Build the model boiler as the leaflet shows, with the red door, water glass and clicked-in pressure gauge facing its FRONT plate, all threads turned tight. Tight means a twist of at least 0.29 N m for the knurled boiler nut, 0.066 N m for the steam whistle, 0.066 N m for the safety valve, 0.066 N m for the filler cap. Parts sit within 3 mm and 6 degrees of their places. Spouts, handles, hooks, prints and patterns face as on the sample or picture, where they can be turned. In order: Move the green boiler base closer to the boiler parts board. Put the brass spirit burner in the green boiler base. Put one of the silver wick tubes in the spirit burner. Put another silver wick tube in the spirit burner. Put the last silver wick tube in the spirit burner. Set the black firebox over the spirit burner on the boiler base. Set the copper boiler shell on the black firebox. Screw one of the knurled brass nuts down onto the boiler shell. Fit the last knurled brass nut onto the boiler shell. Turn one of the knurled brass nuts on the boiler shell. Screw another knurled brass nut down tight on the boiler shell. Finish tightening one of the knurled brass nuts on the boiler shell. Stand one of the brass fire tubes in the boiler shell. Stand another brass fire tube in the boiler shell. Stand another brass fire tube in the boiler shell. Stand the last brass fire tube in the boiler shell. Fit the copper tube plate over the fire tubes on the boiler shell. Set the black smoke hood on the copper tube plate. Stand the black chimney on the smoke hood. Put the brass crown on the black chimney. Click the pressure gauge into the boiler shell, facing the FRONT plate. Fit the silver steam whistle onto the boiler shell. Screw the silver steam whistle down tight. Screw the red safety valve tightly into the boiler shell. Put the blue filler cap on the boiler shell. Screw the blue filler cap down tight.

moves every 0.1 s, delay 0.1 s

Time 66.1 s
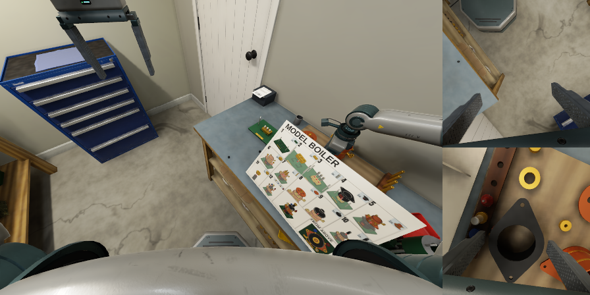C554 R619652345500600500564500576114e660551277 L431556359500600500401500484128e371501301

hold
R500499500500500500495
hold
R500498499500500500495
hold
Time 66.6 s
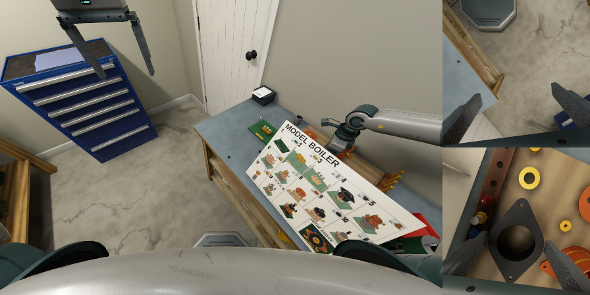C554 R619652345500600500564500576099e660551277 L431556359500600500401500484128e371501301

R499498499500500500495
R499499499
R499499499500500500495
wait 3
R499490499
R499478499
R499460500
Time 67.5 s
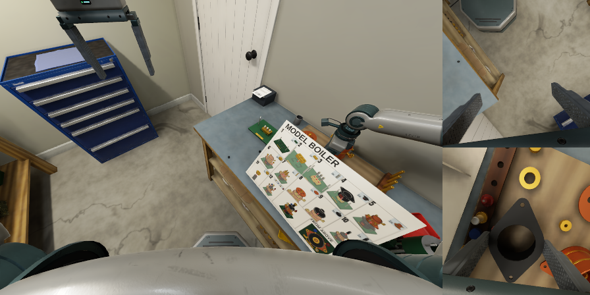C554 R619652345500600500564500576096e660551277 L431556360500600500401500484128e371501301

R498447500
R494446504501501500500e500484500 Le501502502
R489454510500502500500
R479466520500503500500
R471475529500504500500
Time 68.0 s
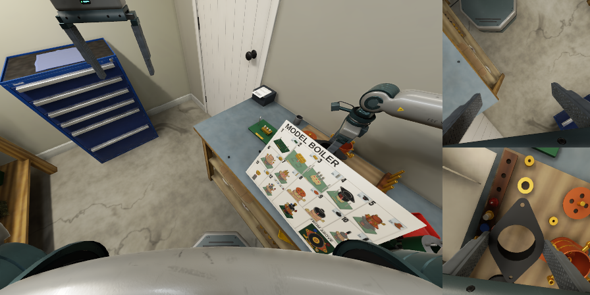C554 R618634346500600500565500576096e661546275 L431556359500600500401500484128e370502301

R463481536500504500500
R459484540500505500500
R457486542501505500500e467489553
R457486542501506500500e465488550
R457487542501506500500
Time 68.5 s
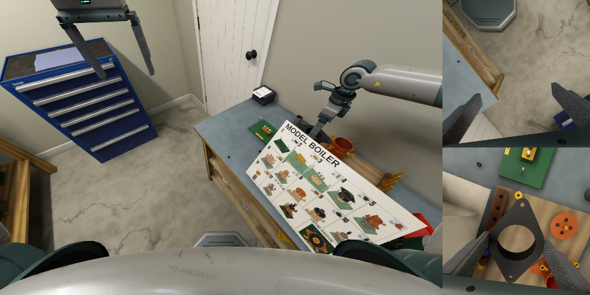C554 R602624362500600499571501571096e650541294 L431556359500600500401500484128e370501300

R458488541501505500500
R462492537501504500500
R466498533501504500500
R466505534501505500500
R464511536501505500500
